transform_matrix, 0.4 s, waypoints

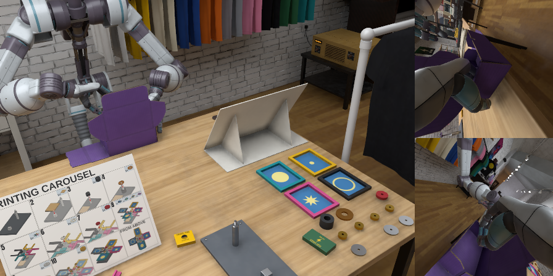R 575 -84 174, 10 41 -91, -26 89 37, 30, tips 22 33 153, 30 83 155, 6 84 155. L 663 95 37, 65 2 -76, 1 100 3, 40, tips 21 -30 154, 30 -94 155, 6 -87 155. Base. Camera 2092 -444 907, -74 43 -52, 52 85 -4
right matrix: -0.960 -0.260 0.103 0.575 -0.197 0.890 0.410 -0.084 -0.199 0.373 -0.906 0.174; gripper: 0.030; thumb: 0.022 0.033 0.153; index: 0.030 0.083 0.155; middle: 0.006 0.084 0.155
left matrix: -0.756 0.014 0.654 0.663 0.031 0.999 0.015 0.095 -0.654 0.032 -0.756 0.037; gripper: 0.040; thumb: 0.021 -0.030 0.154; index: 0.030 -0.094 0.155; middle: 0.006 -0.087 0.155
base: 0.000 0.000 0.000

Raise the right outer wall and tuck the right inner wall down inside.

right matrix: -0.996 -0.029 0.090 0.543 0.038 0.748 0.662 -0.220 -0.086 0.663 -0.744 0.117; gripper: 0.031; thumb: 0.022 0.032 0.153
left matrix: -0.931 0.009 0.365 0.639 0.019 1.000 0.024 0.087 -0.364 0.029 -0.931 0.102; gripper: 0.037; thumb: 0.021 -0.031 0.153; index: 0.030 -0.088 0.155
